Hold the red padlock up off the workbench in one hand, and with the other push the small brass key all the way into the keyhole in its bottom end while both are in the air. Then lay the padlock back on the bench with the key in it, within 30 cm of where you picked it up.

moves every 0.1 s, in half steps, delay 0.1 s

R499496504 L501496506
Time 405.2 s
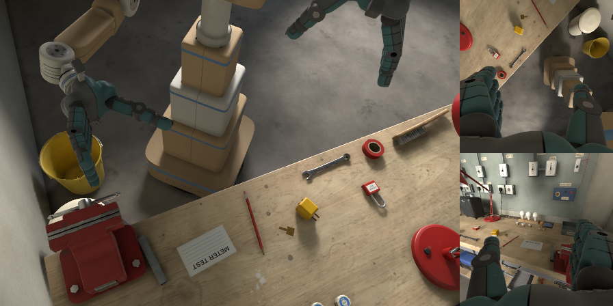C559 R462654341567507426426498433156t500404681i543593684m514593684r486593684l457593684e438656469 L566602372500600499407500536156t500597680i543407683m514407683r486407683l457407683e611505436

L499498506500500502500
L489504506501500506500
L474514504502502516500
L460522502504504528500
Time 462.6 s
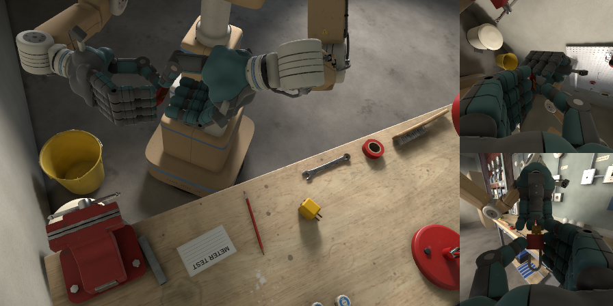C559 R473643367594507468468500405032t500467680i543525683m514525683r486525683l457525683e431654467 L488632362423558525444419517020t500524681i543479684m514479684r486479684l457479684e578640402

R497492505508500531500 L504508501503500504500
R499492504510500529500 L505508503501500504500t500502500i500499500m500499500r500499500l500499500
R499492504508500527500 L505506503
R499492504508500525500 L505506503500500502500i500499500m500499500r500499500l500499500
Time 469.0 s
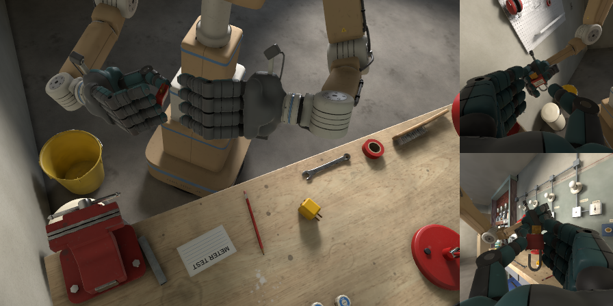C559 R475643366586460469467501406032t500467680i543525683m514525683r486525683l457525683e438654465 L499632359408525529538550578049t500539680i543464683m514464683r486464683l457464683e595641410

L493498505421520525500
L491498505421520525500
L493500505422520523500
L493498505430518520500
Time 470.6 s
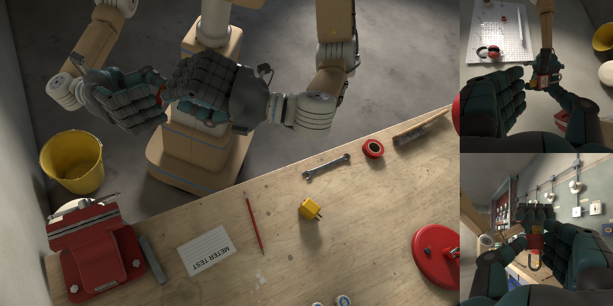C559 R475643366586460469467501406032t500467680i543525683m514525683r486525683l457525683e438654465 L490634361407522529522597496049t500539680i543464683m514464683r486464683l457464683e589645412

L467506513502498502500
L479502509
L489498506
hold
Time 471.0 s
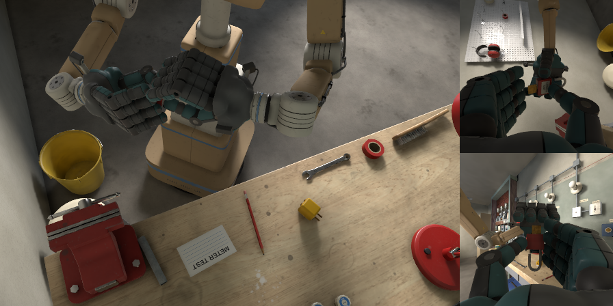C559 R475643366586460469467501406032t500467680i543525683m514525683r486525683l457525683e438654465 L484636363406521528521598497049t500539680i543464683m514464683r486464683l457464683e582649414

hold
Lt500497500i500502500m500502500r500502500l500502500
Lt500495500i500505500m500505500r500505500l500505500
hold
Lt500495500i500505500m500505500r500505500l500505500
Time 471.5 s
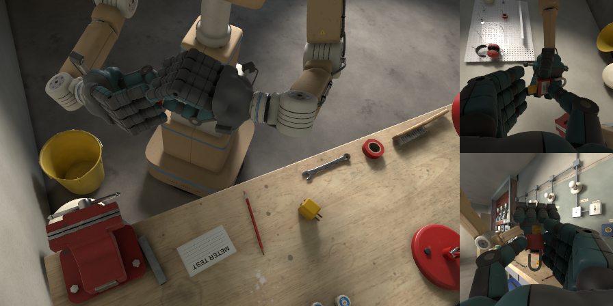C559 R475643366586460469467501406032t500467680i543525683m514525683r486525683l457525683e438654465 L484636363406521528521598497045t500538680i543467683m514467683r486467683l457467683e581649414

Lt500495500i500504500m500504500r500504500l500504500
Lt500495500i500504500m500504500r500504500l500504500
L497496505t500495500i500504500m500504500r500504500l500504500
Lt500494500i500504500m500504500r500499500l500504500
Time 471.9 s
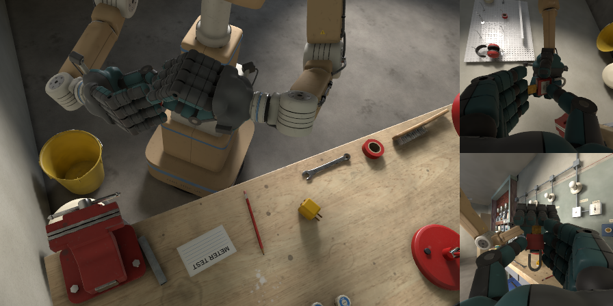C559 R475643366586460469467501406032t500467680i543525683m514525683r486525683l457525683e438654465 L484636363406521528521598497038t500535681i543471683m514471683r486471683l457471683e582649414

Li500505500m500499500r500499500l500505500
Rt500524493m500487496r500486495 Lt500494499
Lt500493499i500505500l500505500
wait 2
Lt500493499
hold
Li500501500l500501500
hold
Lt500498500m500501500r500501500
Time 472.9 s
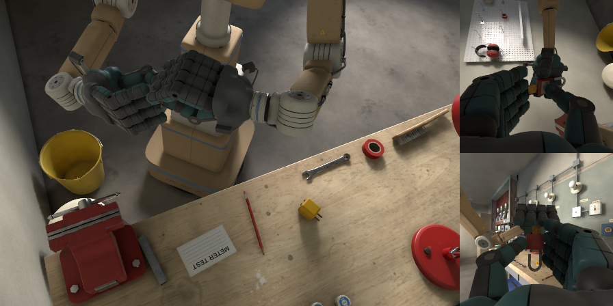C559 R475644366586460469467501406032t500467680i543525683m514525683r486525683l457525683e438654465 L484636363406521528521598497034t500532681i543472684m514472684r486472684l457472684e582649414

Lt500495498i500502499m500502499r500502499l500502499
Lt500491497i500504499m500504499r500504499l500504499
Lt500487496i500506499m500506499r500506499l500506499
Li500506499l500506499
Lt500487496m500505499r500505499
